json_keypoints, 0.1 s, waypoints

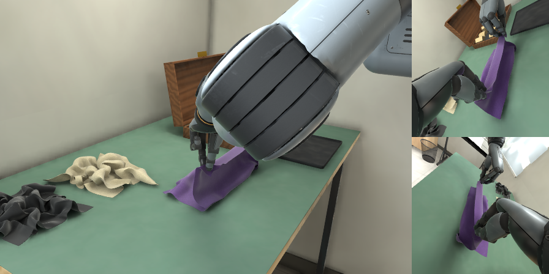R 416 -141 890, 0 1 -100, 29 96 1, 0, tips 16 39 123, 23 47 124, 6 48 124, -14 43 56. L 418 93 889, 4 -4 -100, -70 71 -5, 0, tips 16 -38 125, 24 -51 125, 6 -50 126, -14 -43 56. Base. Camera 42 745 1224, 48 -81 -34, -85 -52 4
{"right": {"points": [416.4, -142.5, 1009.6, 413.3, -150.4, 889.4, 419.0, -131.2, 889.7], "thumb": [15.8, 39.2, 122.7], "index": [23.4, 46.5, 123.6], "middle": [5.6, 47.7, 123.5], "ring": [-13.5, 42.6, 56.4]}, "left": {"points": [413.7, 98.1, 1008.7, 410.9, 100.2, 888.4, 424.9, 85.9, 889.5], "thumb": [16.1, -37.7, 124.9], "index": [23.8, -50.8, 125.0], "middle": [5.6, -50.2, 125.9], "ring": [-13.5, -42.6, 56.1]}, "base": [0.0, 0.0, 0.000]}

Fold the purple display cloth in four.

{"right": {"points": [367.4, -144.6, 1019.8, 363.9, -151.8, 899.6, 370.0, -131.4, 900.1], "thumb": [20.5, 64.1, 111.2], "index": [22.4, 33.1, 117.4], "middle": [5.6, 35.5, 116.3], "ring": [-13.4, 42.6, 56.3]}, "left": {"points": [364.0, 97.2, 1018.7, 360.8, 98.9, 898.3, 375.1, 84.4, 899.5], "thumb": [21.2, -72.3, 109.1], "index": [21.9, -33.9, 117.5], "middle": [5.6, -34.2, 116.4], "ring": [-13.3, -41.9, 56.8]}, "base": [0.0, 0.0, 0.001]}
